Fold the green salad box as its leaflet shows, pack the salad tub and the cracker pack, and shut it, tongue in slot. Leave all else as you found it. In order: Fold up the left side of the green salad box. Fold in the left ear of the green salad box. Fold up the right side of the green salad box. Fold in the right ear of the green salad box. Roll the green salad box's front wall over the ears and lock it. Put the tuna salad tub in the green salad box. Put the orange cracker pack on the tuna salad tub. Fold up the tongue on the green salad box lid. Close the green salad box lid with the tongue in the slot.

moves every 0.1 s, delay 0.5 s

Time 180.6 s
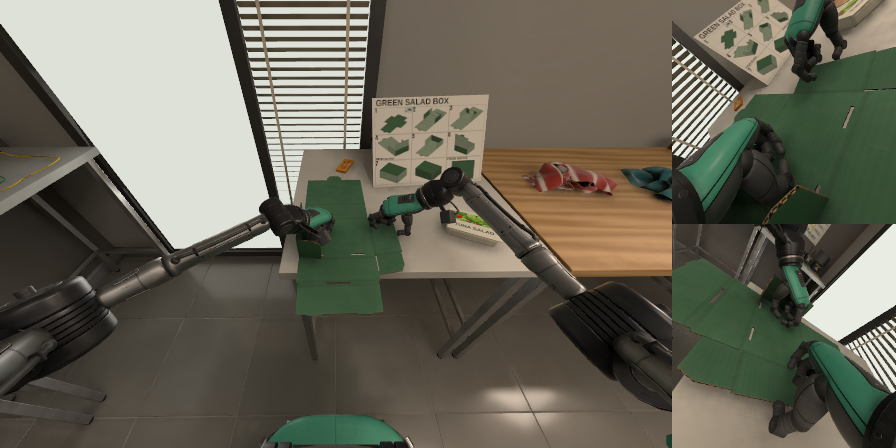C544 R534615357488599503404487523033t515514609i516579609m506543574r490540566l479539559e587573274 L489619355508599512445514418000t517463605i518441608m506456574r490460566l479461560e407571275 E500539

R492490502501501507500 L499516500
R490490503501502508500 Lt502507506
R489489503502502509500
R488489502502503510500
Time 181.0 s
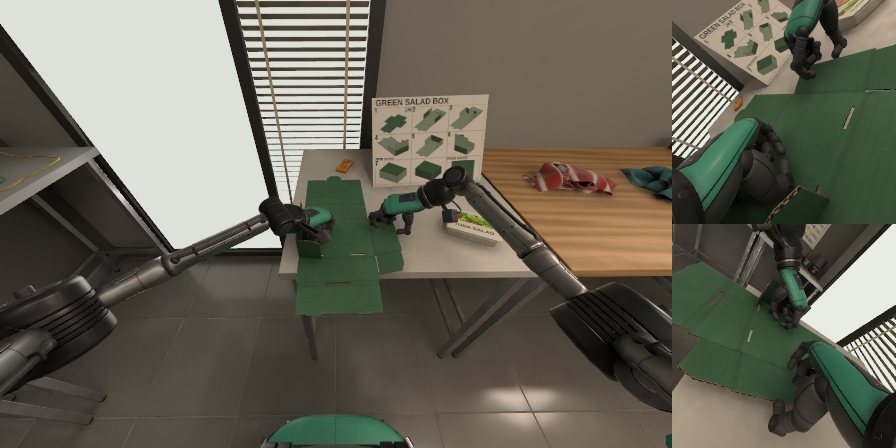C544 R534613357484599504404484523031t516515608i516579609m506543574r490540566l479539559e587573274 L489618355508599512445514418001t518464606i518440609m506456574r490460566l479461560e407571275 E500539

R490492502502503509500t500501500
hold
R496501502t500499501 Lt502508506
Rt499498501
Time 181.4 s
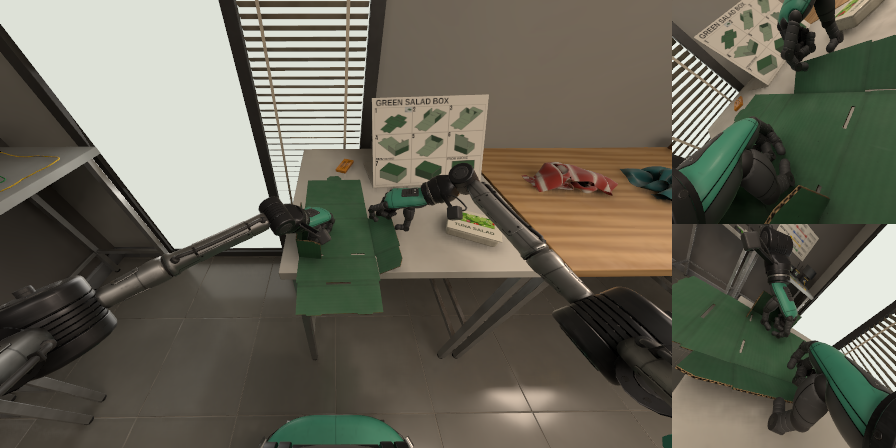C544 R531607358474596507407473524030t517517607i516579609m506543574r490540566l479539559e588574273 L489618355508599512445514417000t518464606i518441608m506456574r490460566l479461560e407571275 E500539

Rt499497501 Lt501508506
Rt499498501
R500502503
R500502504 Lt501508505
